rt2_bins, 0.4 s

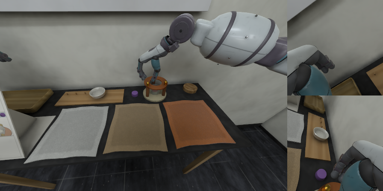R 704 -70 142, 1 0 -100, 49 87 0, 32, tips 22 31 153, 29 83 155, 6 85 154. L 659 557 259, 0 0 -100, -100 0 0, 119, tips 21 13 152, 30 -130 154, 6 -130 154. Base. Head -5 42. Camera 262 -7 414, 74 -6 -67, -9 -100 0

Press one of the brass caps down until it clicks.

0 128 128 128 128 128 128 216 128 131 128 128 122 128 128 123 128 128 128 128 128 128 128 0 128 128 128 128 128 128 128 128 128 128 128 128 128 128
